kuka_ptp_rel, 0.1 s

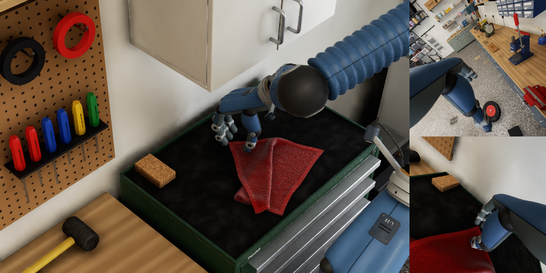R joints 79 12 -43 119 -11 53 87, 239 -758 27, -1 1 -100, 22 -97 -1, 47, tips 26 38 198, 37 111 200, 7 111 199, -22 111 194. L joints 126 4 52 85 92 52 -99, 770 -57 460, 0 0 -100, -100 0 0, 154, tips 26 17 196, 37 -167 198, 7 -168 200, -22 -169 194. Torso joints 613. Camera 1415 229 1418, -54 -51 -67, -70 72 1

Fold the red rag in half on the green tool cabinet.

R: PTP_REL {A1 -0.17, A2 -0.01, A3 0.13, A4 0.20, A5 0.36, A6 0.49, A7 -0.10}
R: GRIP(39.0)
R: SET_thumb({thumb_x -0.1, thumb_y 1.1, thumb_z 0.0})
R: SET_index({index_x 0.0, index_y -1.1, index_z 0.0})
R: SET_middle({middle_x 0.0, middle_y -1.1, middle_z 0.0})
R: SET_ring({ring_x 0.0, ring_y -1.1, ring_z 0.0})
